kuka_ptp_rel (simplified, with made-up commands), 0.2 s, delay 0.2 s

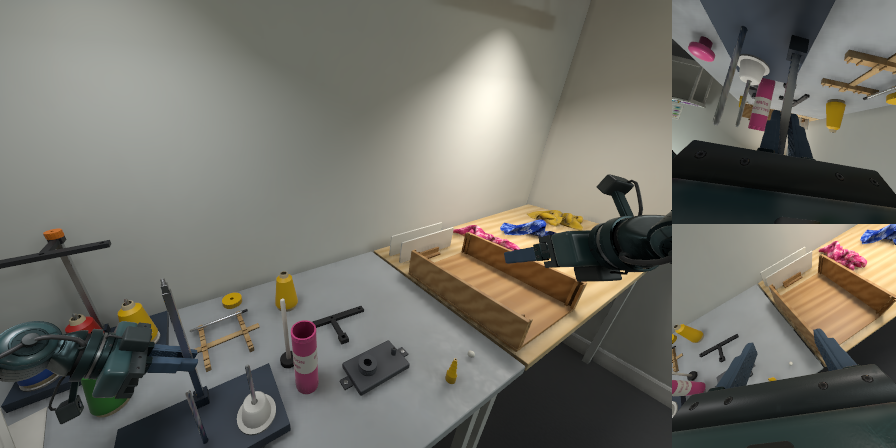R joints 15 74 10 123 -118 74 30, 483 -401 317, 80 0 -61, -1 -100 -1, 80. L joints 59 74 -74 105 -55 40 119, 469 229 141, 32 -75 -58, 92 40 -1, 12. Torso joints 397. Base. Head -5 24. Camera 118 -9 559, 91 -8 -41, -9 -100 0

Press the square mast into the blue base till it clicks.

R: PTP_REL {A1 0.08, A2 0.03, A3 -0.06, A4 -0.01, A5 0.02, A6 0.01, A7 0.01}
L: PTP_REL {A1 -0.13, A2 -0.01, A3 0.01, A4 -0.12, A5 0.13, A6 -0.01, A7 -0.24}
L: GRIP(0.0)
